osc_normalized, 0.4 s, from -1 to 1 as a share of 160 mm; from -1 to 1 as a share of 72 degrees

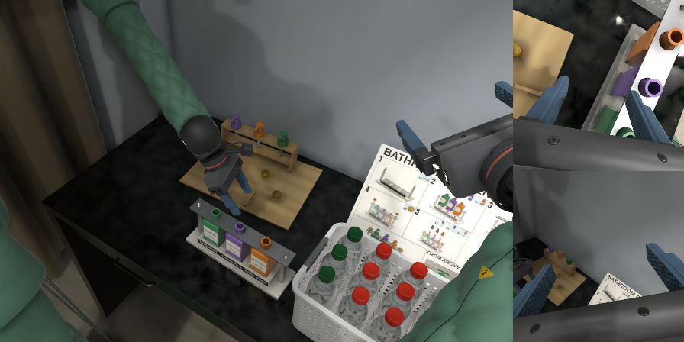R 582 -511 629, 71 67 -21, 68 -59 43, 110. L 608 -147 153, 18 -47 -86, -93 -38 1, 69. Base. Camera 129 -574 896, 55 44 -71, 66 -75 5

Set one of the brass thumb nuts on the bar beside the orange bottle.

[0.001, 0.000, 0.000, 0.000, 0.000, 0.000, -1.00, 0.589, 0.143, -0.298, -0.016, -0.031, 0.389, -0.26, 0.000, -0.001, -0.001]
